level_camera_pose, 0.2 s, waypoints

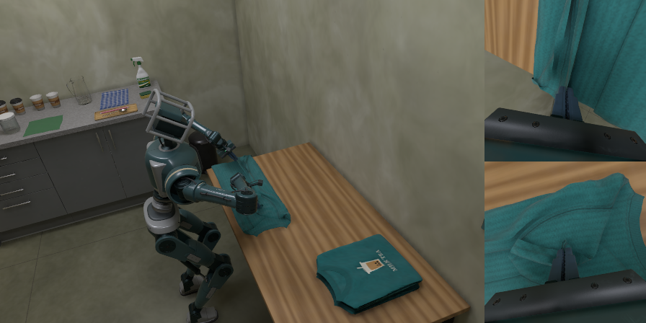R -42 1260 1446, 40 91 12, 30 -1 -95, 3. L -166 1262 1902, 48 86 16, -81 51 -28, 3. Base. Camera 2095, -5 56 83, 100 10 0
R489815612540591512530499405003 L458816726548586516419551472003 B500500500

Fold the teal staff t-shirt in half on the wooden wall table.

R491815612542590513530499405000 L460815726550585516420552472005
